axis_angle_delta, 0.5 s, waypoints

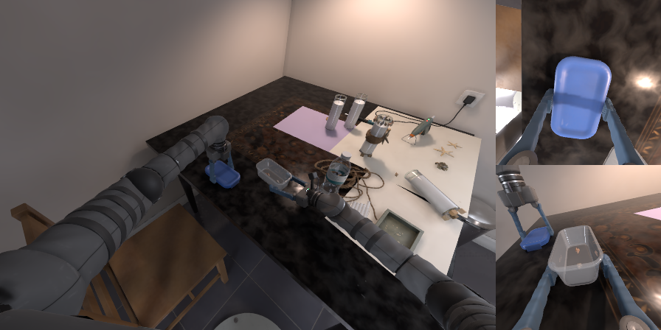R 652 -68 782, 63 71 -31, 75 -67 0, 91. L 676 201 782, -1 0 -100, 82 -58 -1, 97. Camera 101 10 1429, 70 9 -71, 12 -99 0

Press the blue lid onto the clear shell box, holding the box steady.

right position: -1.1 0.5 0.0; gripper: 6.7
left position: -0.1 -0.2 2.2; gripper: 8.7
